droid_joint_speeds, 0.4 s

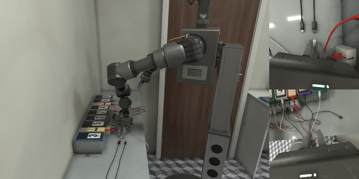R joints 60 49 -80 117 -56 -38 -70, 508 -226 984, 44 25 -86, 50 -87 0, 22. L joints 71 10 -126 81 -69 -17 80, 443 223 817, -2 34 -94, 100 4 -1, 17. Torso joints 895. Base. Camera -43 1133 1502, 37 -86 -34, -92 -40 0

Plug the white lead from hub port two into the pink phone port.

[0.00, 0.00, 0.00, 0.00, 0.00, 0.00, 0.00, 0.80, -0.01, -0.01, 0.00, -0.02, 0.00, 0.00, 0.00, 1.00, 0.000, 0.000, 0.000, 0.000]
